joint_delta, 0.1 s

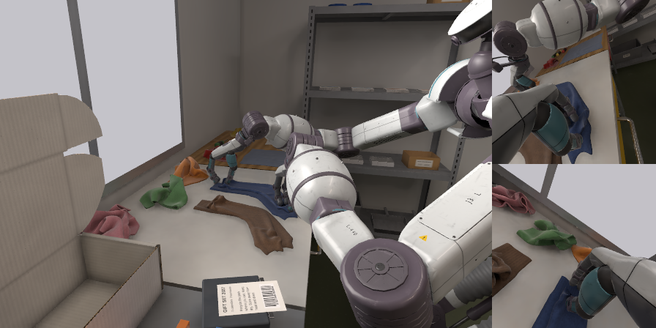R joints 83 36 -48 93 34 -76 41, 880 -192 836, 4 1 -100, 100 0 4, 25, tips 21 36 153, 30 80 154, 6 81 154. L joints 86 37 -65 121 56 -68 17, 610 -47 833, 1 -2 -100, -53 85 -2, 27, tips 21 -34 153, 30 -82 154, 6 -82 154. Torso joints 375. Base. Camera 538 893 1273, 21 -93 -31, -97 -23 1

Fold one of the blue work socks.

R500500500501499500501513t500493500i500506500m500506500 L500501500500501500499515t500508500i500492500m500492500 B500500500
